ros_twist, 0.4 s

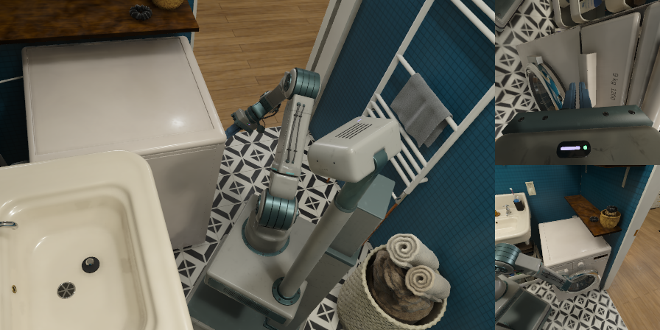R 381 -349 730, 49 50 -71, 50 50 70, 6. Camera 21 724 2016, 14 -60 -79, -89 -42 17

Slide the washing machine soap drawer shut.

twist: {linear: {x: -0.132, y: -0.130, z: 0.063}, angular: {x: -0.01, y: 0.00, z: -0.03}}
gripper: {position: 0.077}
